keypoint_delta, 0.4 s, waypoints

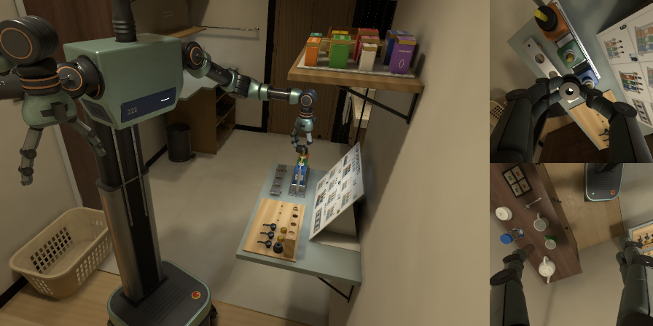R -357 331 555, 0 100 0, 57 0 82, 126, tips 0 -75 146, 12 74 147, -12 74 147. L 279 669 1311, -2 100 2, 62 3 -78, 21, tips 0 18 145, 12 -19 147, -12 -20 146. Base. Camera 882, 1 51 86, 100 -3 0

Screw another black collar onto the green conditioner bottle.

L512494508495500515505500485t500484494i500514495m500513495 B500500500
